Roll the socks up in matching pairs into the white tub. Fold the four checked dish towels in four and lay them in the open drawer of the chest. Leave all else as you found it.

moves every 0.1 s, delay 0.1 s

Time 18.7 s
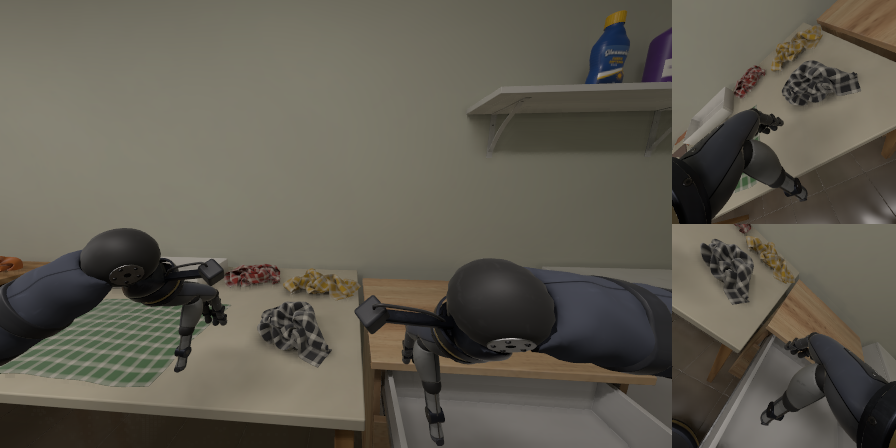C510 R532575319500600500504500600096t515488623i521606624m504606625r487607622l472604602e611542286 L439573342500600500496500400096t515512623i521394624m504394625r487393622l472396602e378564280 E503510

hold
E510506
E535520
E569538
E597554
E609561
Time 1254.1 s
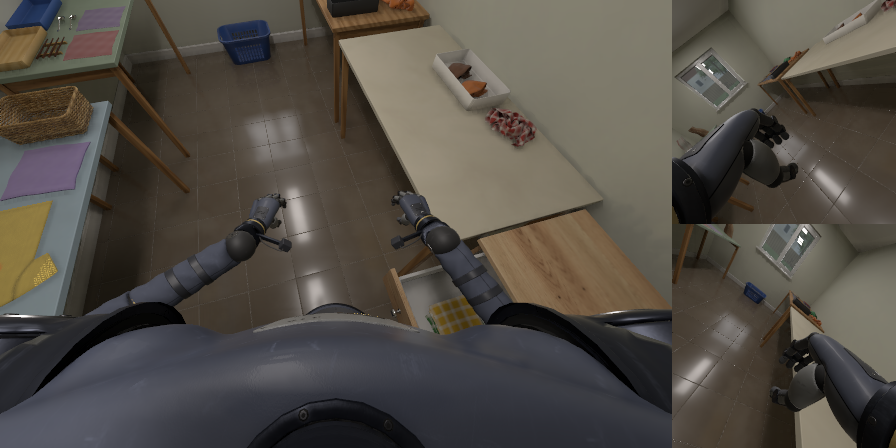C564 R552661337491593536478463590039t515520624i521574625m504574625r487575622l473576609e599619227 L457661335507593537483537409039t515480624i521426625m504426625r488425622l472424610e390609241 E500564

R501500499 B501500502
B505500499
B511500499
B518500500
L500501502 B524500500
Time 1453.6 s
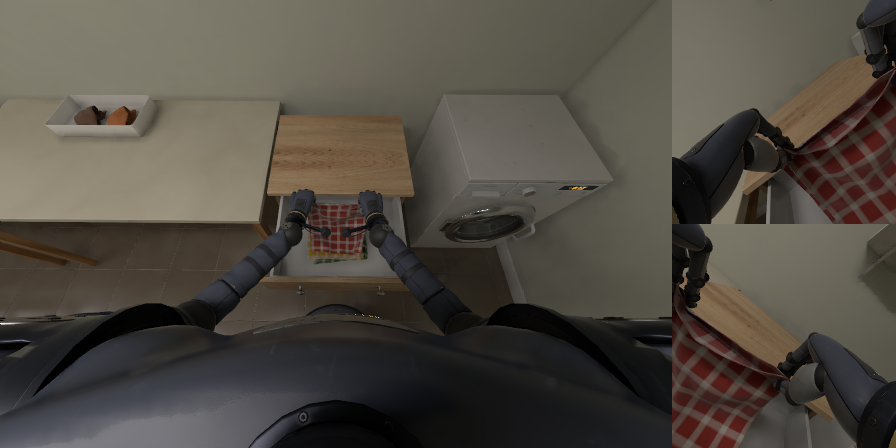C564 R525680357494587549489451586000t515533623i522547624m504547626r487547622l473549609e571629246 L479680359507587550487550415000t516460625i522448626m508449626r487453622l473451609e427627252 E500564

hold
hold
R500502505 L499502504
R501504509 L499504508
R501505511 L500505510
R501506510 L501506510499500500500
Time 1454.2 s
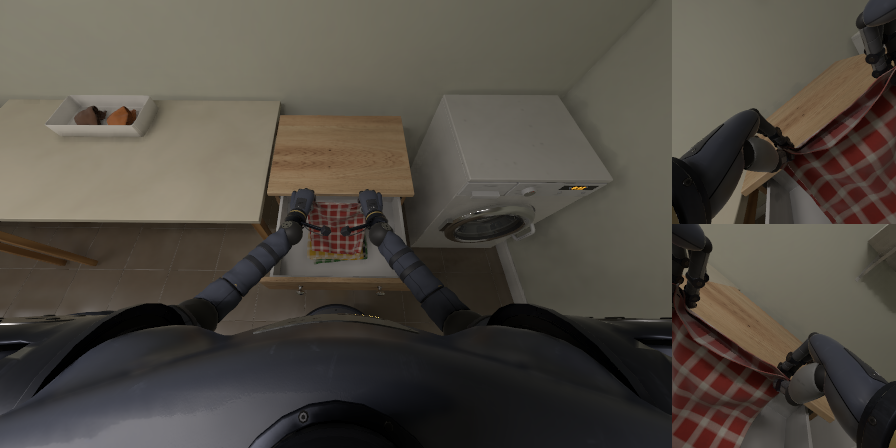C564 R525681360494587549489451586000t515533623i522547624m504547626r487547622l473549609e569629249 L479681361507587550487550415000t516460625i522448626m508449626r487453622l473451609e429627254 E500564

R501506508499500500500 L501507508
R500507505 L500508505499501500500
R500508503 L500508503e502499506
R501510501 L500510501499500500500
R501512499499500499500 L500512499
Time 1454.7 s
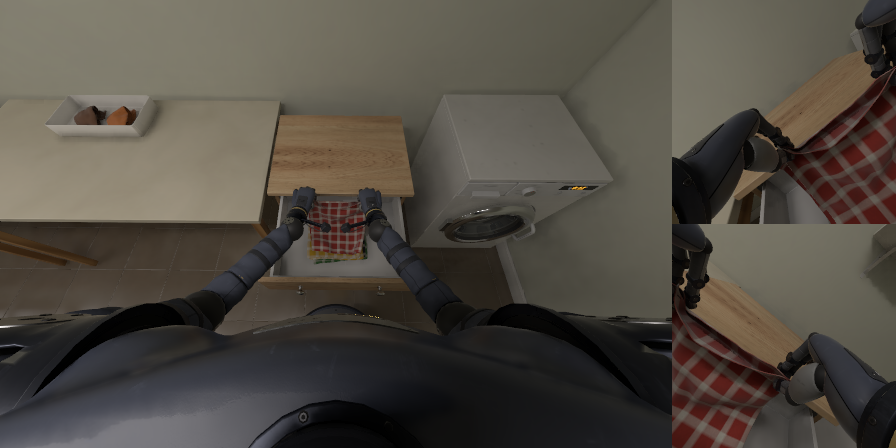C564 R525685363494587548490451587000t515533623i522547624m504547626r487547622l473549609e567629252 L479685364508587548486549414000t516460625i522448626m508449626r487453622l473451609e431626257 E500564

R500514497 L500513498499500500500
R501513496498501500500 L500513496498501501500
R501512493e500500499 L500512494498501501500
R500510490498500500500e503501497 L500510490498501500500
R500509487497499499500e503501493 L499510487498501500500
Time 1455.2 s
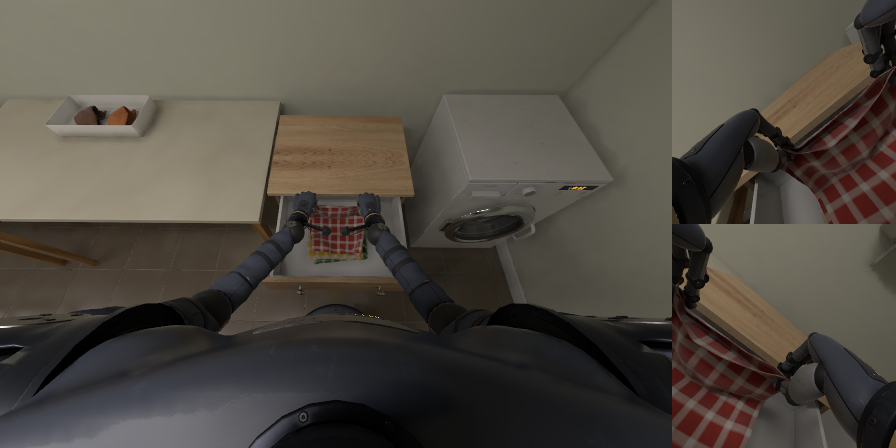C564 R526691361494588546490453588000t515533623i522547624m504547626r487547622l473549609e563629251 L480691363508588546485547413000t516460625i522448626m508449626r487453622l473451609e434627257 E500564

R499508484e503501490 L499509485498501501500
R500509483498499500500e503501490 L499509484497501501500
R500511484497499500500e502501490 L499510484497501500500
R500511486e500501492 L499511486498501500500
R500512487498500499500e498501493 L499512488498501501500
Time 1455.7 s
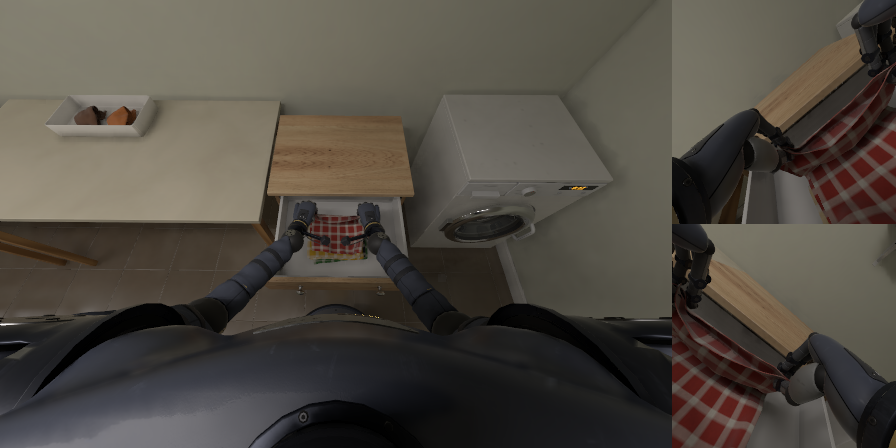C564 R526697353494591542488458590000t515533623i522547624m504547626r487547622l473549609e564630247 L479697355508591542483542411000t516460625i522448626m508449626r487453622l473451609e432628253 E500564

R500512488498500499500 L499513488498501501500
R500513488498500500500 L499512488498501500500
R499513487498499500500e502500497 L499512489498501500500
R500512488498499500500e508500500 L500512489498500500500
R501511490498500499500e508500502 L500512489498500501500
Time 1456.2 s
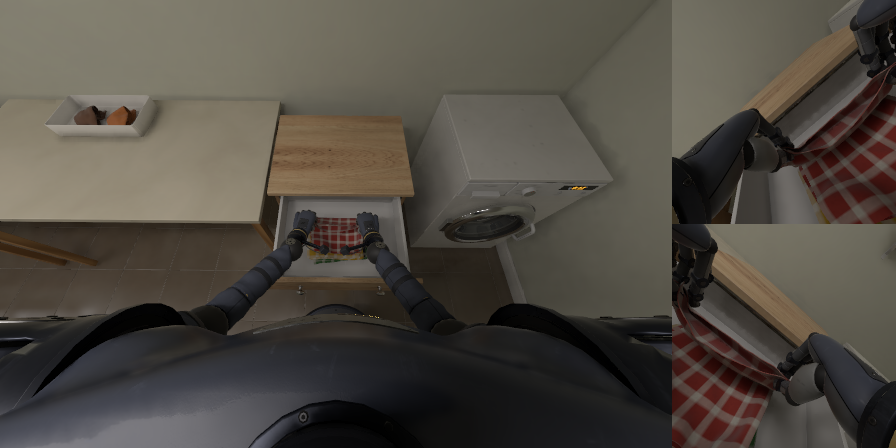C564 R525704346495592539488461591000t515533623i522547624m504547626r487547622l473549609e563630243 L479703348508592538481539410000t516460625i522448626m508449626r487453622l473451609e433628249 E500564

R500511490e506500501 L500511490
R500510490499500500500e504499500 L499510491499501500500
R500509491499500500500 L499509491e498499499
R499508491499500500500 L499508492499500500500e496499501
R499509492498500500500 L499509493499500501500e497500501
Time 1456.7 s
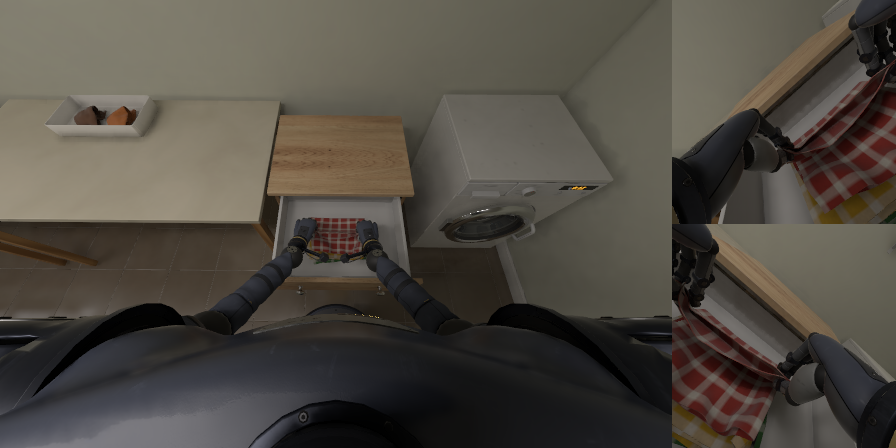C564 R525709341495593537488463592000t515533623i522547624m504547626r487547622l473549609e566630243 L479709343508593536480537409000t516460625i522448626m508449626r487453622l473451609e435629247 E500564

R500508492 L499508493e498500501
R500507493 L499507493499500500500
R500507493 L499507493
R500507493499501500500 L500507494499500500500
R500506494 L500506495
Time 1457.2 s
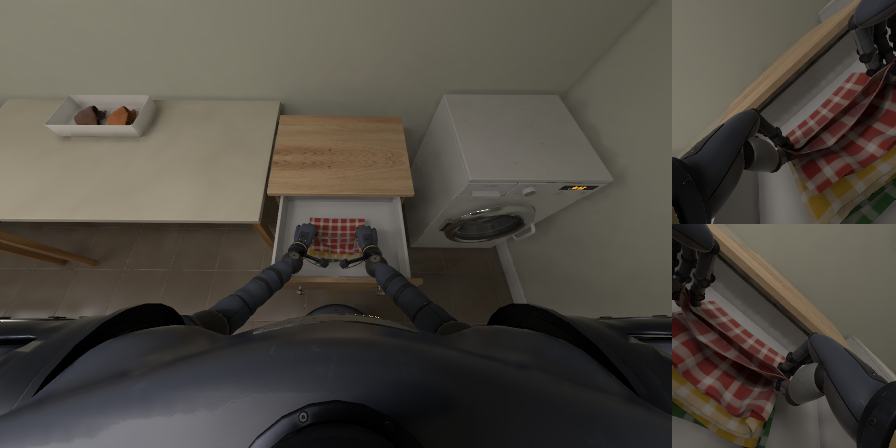C564 R525714336495594535488465593000t515533623i522547624m504547626r487547622l473549609e565630242 L479714338508594534480535409000t516460625i522448626m508449626r487453622l473451609e434629247 E500564

L499503497
R501501499
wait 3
Rr500500499
Rt504531487i498486493m500494495r500504500l499504501 Lt504467483i497519491m496508495r500496500l499496500
Rt501512497i499506501m499508499r499513501l498512501 Lt501490494i499500499m497497498r500489501l498487501
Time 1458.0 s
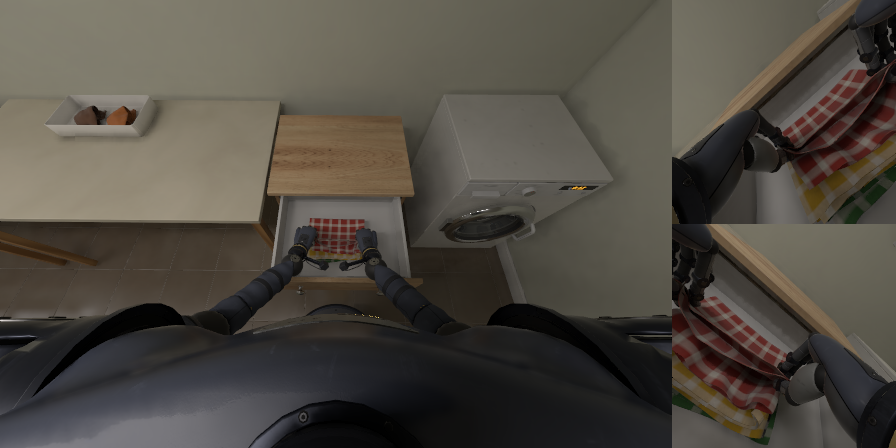C564 R525715335495594534488465593000t515533623i521547624m504547626r487547622l473549609e565630242 L479715337508594534480535409000t516460625i522448626m508449626r487453622l473451609e434629247 E500564

Rt500495501i500518501m500519500r500518501l499518500 Lt500512499i499487499m498486499r500477502l498480501
Rt500489501i501520500r500520501l500518499 Lt500517500i499484499m499482500r500484500l500485500
Rt500485502i501519499m501518500r501514498 Lt500521501i499483498m499483500r501492499l501493499
Rt500492501i500509500m500508500r501506498l501506500 Lt500510501i500492500m499492501r500496498l502495499
R499500500t500498500i500502500m500503500r500501499l501502500 Lt500502500i500498500m500499500
